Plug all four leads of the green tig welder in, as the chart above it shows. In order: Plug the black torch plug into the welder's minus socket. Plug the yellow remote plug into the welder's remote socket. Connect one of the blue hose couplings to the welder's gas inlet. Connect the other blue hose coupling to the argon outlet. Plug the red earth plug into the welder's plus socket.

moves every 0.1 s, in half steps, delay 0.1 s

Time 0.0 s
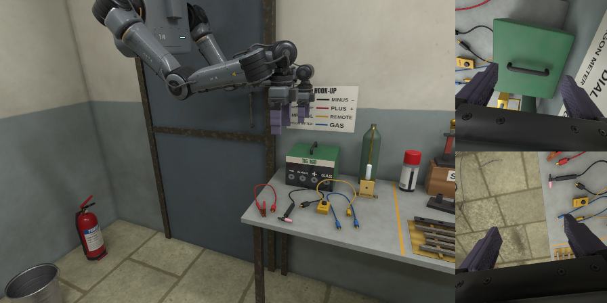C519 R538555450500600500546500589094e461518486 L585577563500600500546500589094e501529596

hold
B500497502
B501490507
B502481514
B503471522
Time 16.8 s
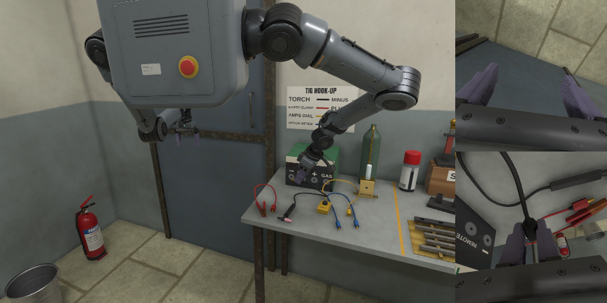C519 R566628508472591529429500430020e608526428 L440609589500600500404500529094e423561501

R479508532502580501500
R477514538502580501500
R477518542500578500500
R477522545500578500500
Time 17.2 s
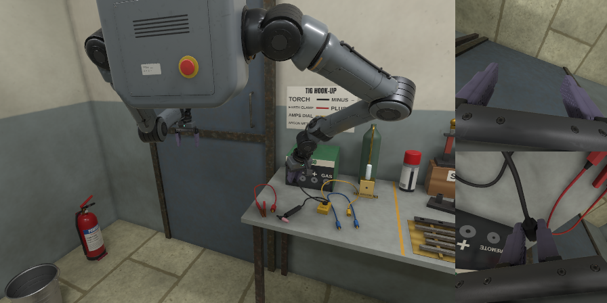C519 R561631516493591540401500483020e603535429 L440609589500600500404500529094e423561501

R480528548500578500500
R484532545500568500500e442560542
R489532542498556499500e445550542
R497526532500538500500e458534531
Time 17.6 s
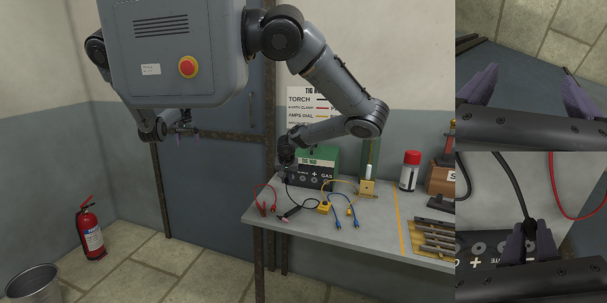C519 R558638526514591538406500534020e591548437 L440609590500600500404500528094e423561501

R500520520500522500500
R503510510
hold
hold
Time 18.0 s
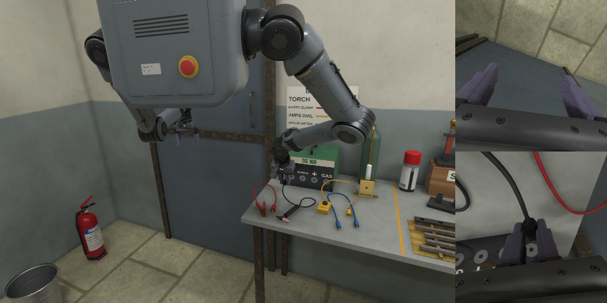C519 R558641529517591537410500543020e587551440 L440609590500600500404500529094e423561501

hold
hold
R505500504500502500500
R513502509
R520504520500504500500
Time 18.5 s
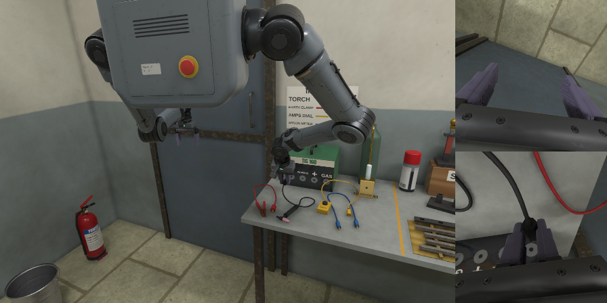C519 R558641529517591537410500544020e587551440 L440609589500600500404500529094e423561501

R527504527500504500500
R523502529
R517500527
R512500521
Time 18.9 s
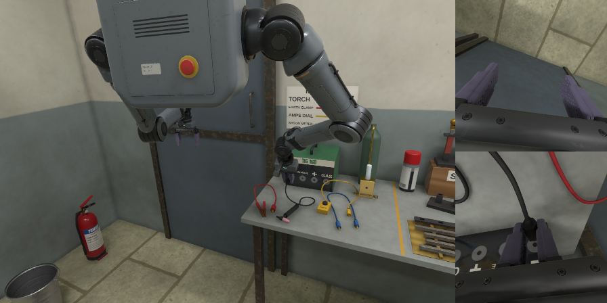C519 R563641535518591536411500545020e586551444 L440609590500600500404500529094e423561501

R510498517500502500500
R508498516
R509498519503500500500
R513496527504500498500
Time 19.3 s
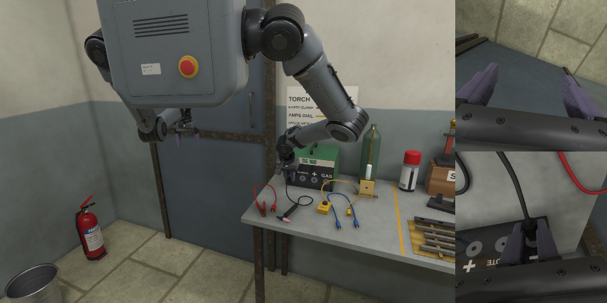C519 R565641538518591536411500546020e585551445 L440609589500600500404500529094e423561501

R517492535507500497500
R517488537508500496500
R519486539508502496500
R519486539511502495500
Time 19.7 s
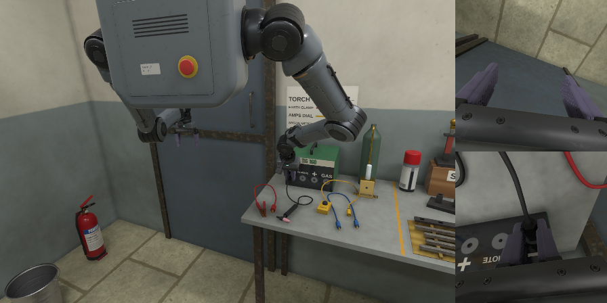C519 R566641540519591537411501546020e584551447 L439610588500600500404500529094e423561501

hold
hold
R514488528508500499500
R508492516504500501500e507494500
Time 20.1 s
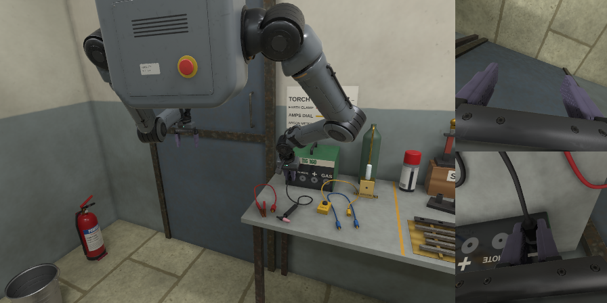C519 R566641540519591536411501546020e584551447 L439610588500600500404500529094e423561501

R503496507502500501500
R497500498500500500500
R496500495500500500500
hold
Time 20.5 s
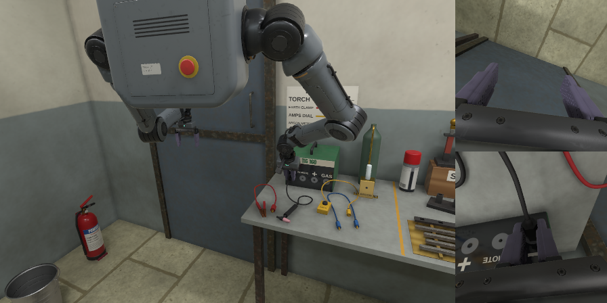C519 R566641540519591536411500546020e585551447 L440609590500600500404500528094e423561501

hold
R498500499500500500500
hold
R500500497
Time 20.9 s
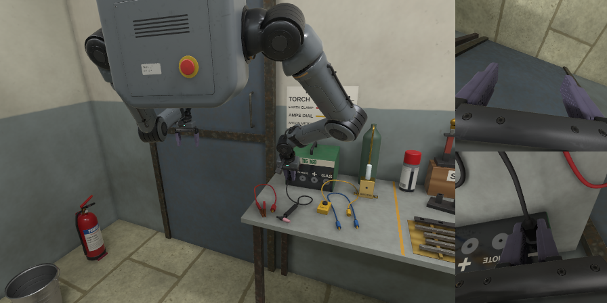C519 R566641540519591536411500546020e585551447 L440609590500600500404500529094e423561501

hold
R500500500
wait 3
R500500500500500500514
hold
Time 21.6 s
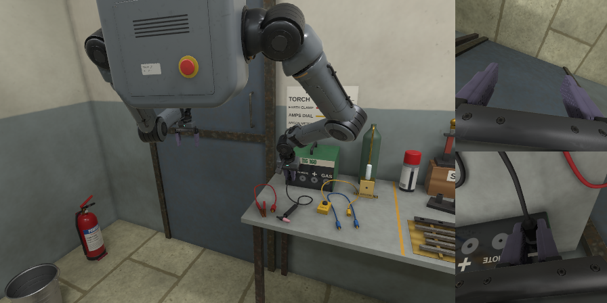C519 R566641540519591536411500546020e585551447 L440609589500600500404500529094e423561501

hold
hold
hold
R499494494
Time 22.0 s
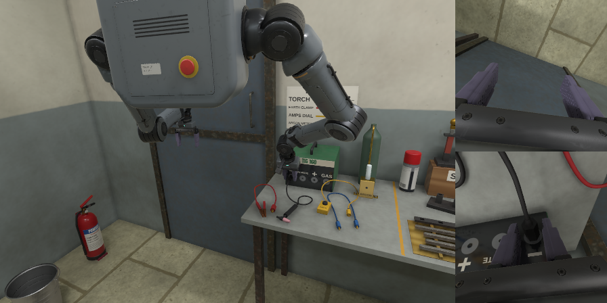C519 R566641540519591536411500546034e585551447 L440609590500600500404500529094e423561501

R495484486500498500500
R496468472500490500500
R501452458499480502500
R513448441499464502500
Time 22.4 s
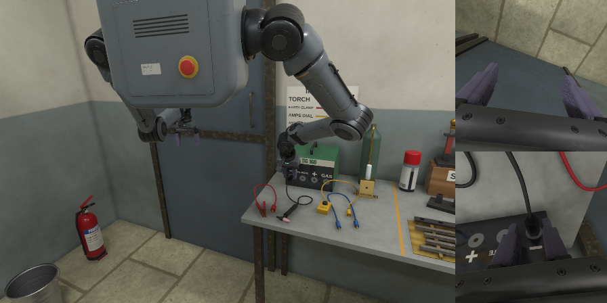C519 R565635534516591538408500539034e590548441 L440609590500600500404500528094e423561501

R527452426500444500500
R541462416500428500500
R549472419500420500500
R550480428500418500500
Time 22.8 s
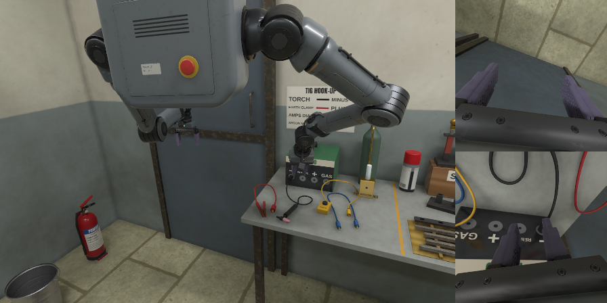C519 R573626518496591541400500490034e605532426 L440609589500600500404500529094e423561501

R551486433499416502500
R556492439499416502500
R558494443502416501500
R555498448502416501500
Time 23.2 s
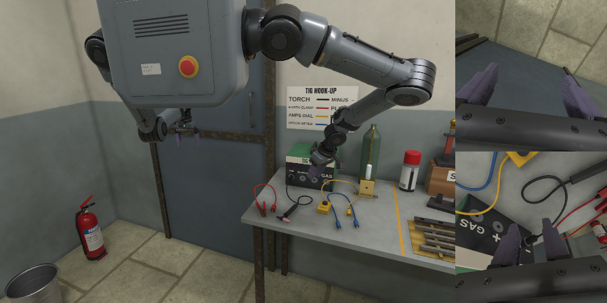C519 R585624504473591530426500433034e612519420 L440609590500600500404500529094e423561501

R552502452500416500497
R549504456500414500500
R548506458500414500500e498502558
R544510460500414500500
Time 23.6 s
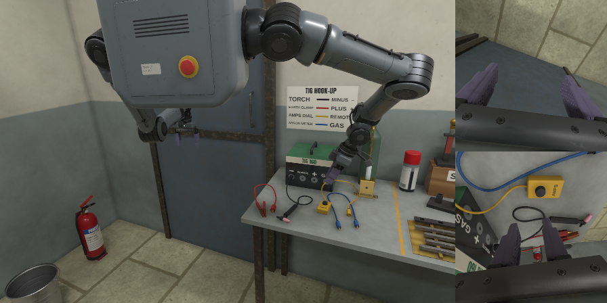C519 R596624493459591508481500402034e612518428 L440609589500600500404500529094e423561501

R543512465500414500500
R538516468498412499500
R534520470500412497500
R531524471501412498500e481504570
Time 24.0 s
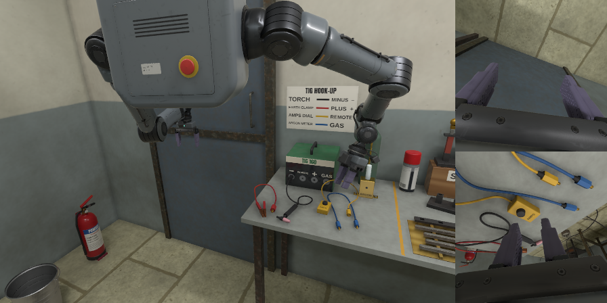C519 R604627487461591485537501407031e610520440 L440609590500600500404500529094e423561501

R529528474500412500500e479496569
R526526482500420497500e482498559
R520526490500432497500
R514524495500448500500
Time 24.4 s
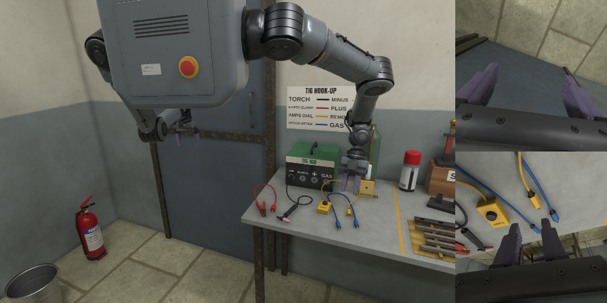C519 R611633482480591465587500451031e604520456 L440609590500600500404500529094e423561501

R508518503500468500500
R504510505501484498500
hold
R500502500500498500500
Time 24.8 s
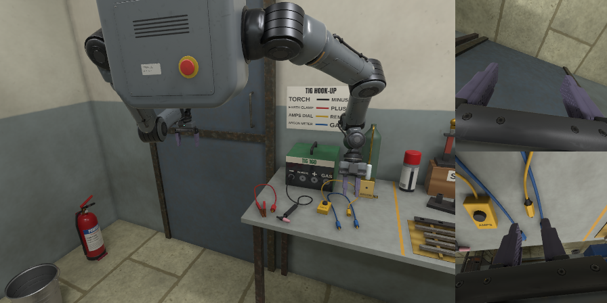C519 R612636482486591462594500465031e602521459 L440609590500600500404500529094e423561501

hold
hold
R498504496
R495510494500502500496
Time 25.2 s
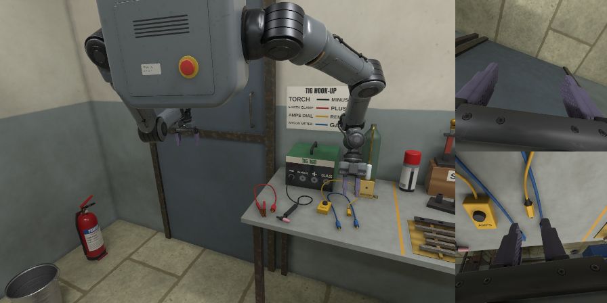C519 R612636482486591462594500466031e602522459 L440609590500600500404500529094e423561501

R491524489503502500500
R486542485504500498495
R489552482
R491556489503500500500
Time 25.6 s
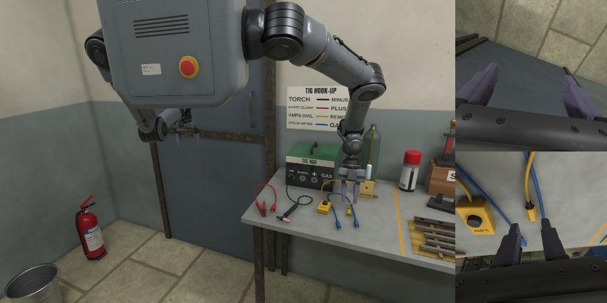C519 R609644479486592463594500465031e601526458 L440609589500600500404500529094e423561501

R495546494
R498532496
R503516500501500498474
R506506499
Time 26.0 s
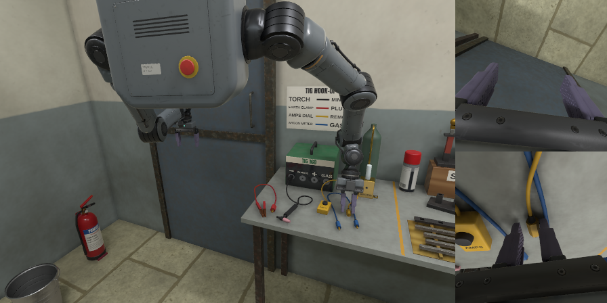C519 R609651478487592464594500465016e597531460 L440609590500600500404500529094e423561501

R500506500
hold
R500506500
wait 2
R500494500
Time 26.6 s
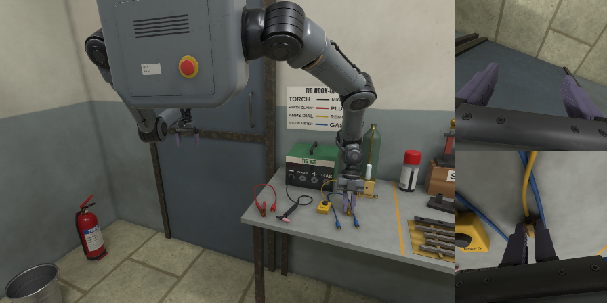C519 R609651478486592464594500465016e597531460 L440609590500600500404500529094e423561501

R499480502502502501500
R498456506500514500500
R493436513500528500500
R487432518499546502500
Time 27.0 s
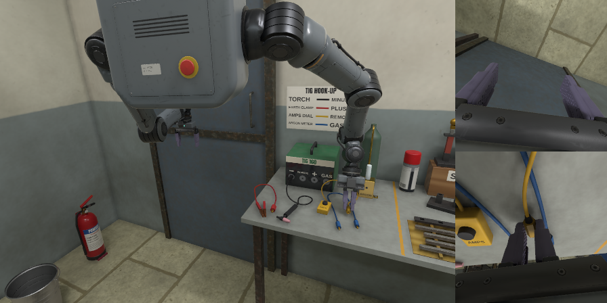C519 R609646478485593465592500461016e601527457 L440609589500600500404500529094e423561501

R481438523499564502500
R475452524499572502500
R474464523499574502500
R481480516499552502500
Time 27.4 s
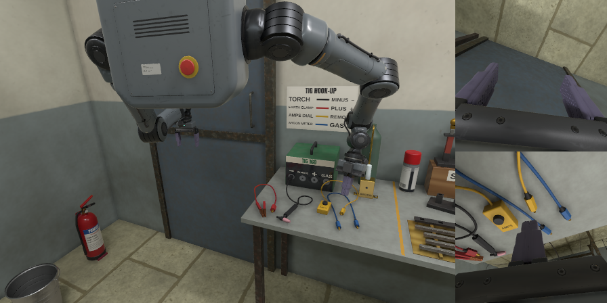C519 R605633483471592475567500425000e607520448 L440609590500600500404500528094e423561501

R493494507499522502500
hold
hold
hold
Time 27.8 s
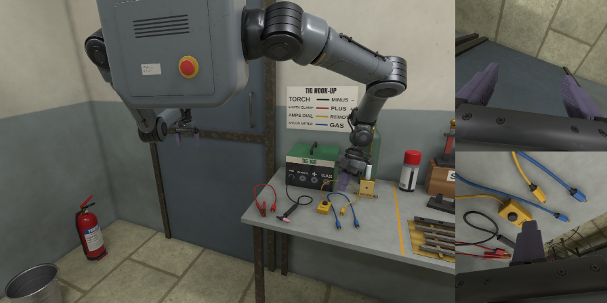C519 R603630485466592482547500412000e609520444 L440609590500600500404500528094e423561501

R503502500500494500532
R506504499500484500500
R510510500500472500500
R514514498499460502500
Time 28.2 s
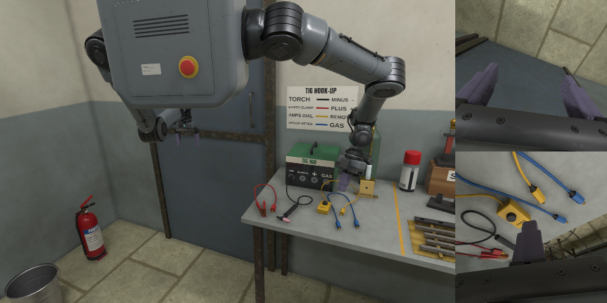C519 R604631485467592479554500416010e608520448 L440609590500600500404500529094e423561501

R514516498499454502500
R514514498499456502500
R511512495498466499500
R507508497498478499500
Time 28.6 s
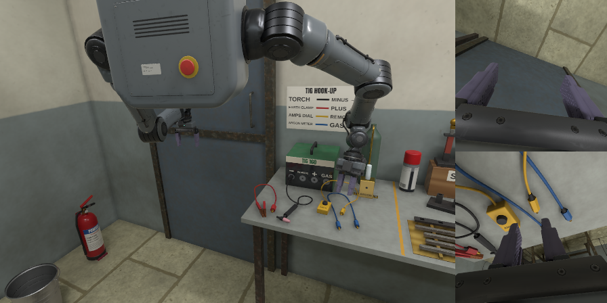C519 R607634485474591469578500437032e604522456 L440609590500600500404500528094e423561501

hold
R500500500500498500500
hold
hold
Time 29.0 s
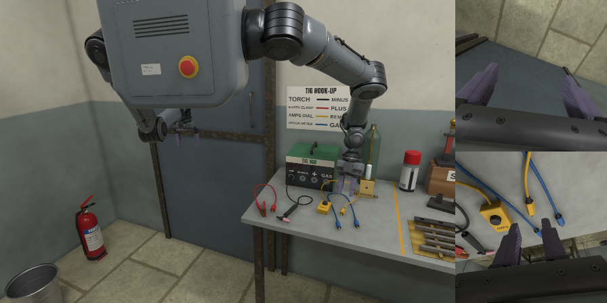C519 R607635484477591467582500443032e603523457 L440609590500600500404500529094e423561501

R498500496
R494502488501500498495
R491512479
R490524473503500500500
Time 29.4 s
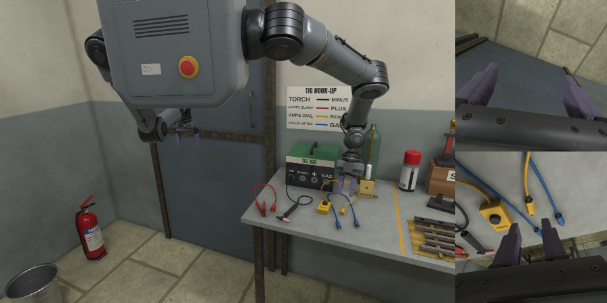C519 R606635483478592467582500443032e604522454 L440609590500600500404500529094e423561501

R492542484
R499556494501502498500
R500556503
R499546502
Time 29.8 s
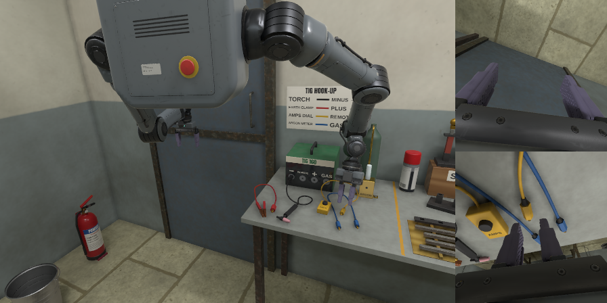C519 R605645480478592468582500442027e600529456 L440609590500600500404500529094e423561501

R502532501
R502520501500498500473
R499508502
R496504502
